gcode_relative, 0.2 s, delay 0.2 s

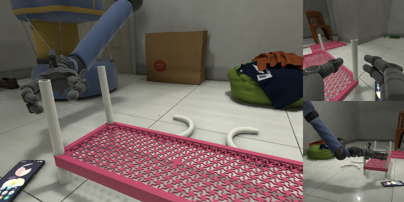R 673 -648 206, 73 -66 -18, -68 -72 -11, 57, tips 0 -41 176, 15 39 178, -15 39 178. Camera 1091 -924 340, -45 83 -31, 88 47 -3

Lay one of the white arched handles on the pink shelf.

G91 G1 X5.5 Y10.1 Z18.1 A5.5 B1.8 C-0.6 S57.9
